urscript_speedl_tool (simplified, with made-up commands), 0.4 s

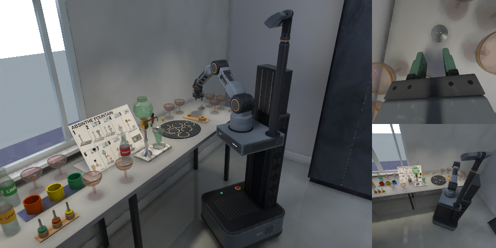R 99 680 2104, 8 79 61, 99 0 -13, 38. Base. Camera 811, -1 40 92, 100 2 0

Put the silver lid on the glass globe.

speedl(in_tool([0.046, 0.027, 0.088, -0.09, 0.02, 0.14]), a=5)
rq_move(153)
set_base([0.000, 0.000, 0.000])
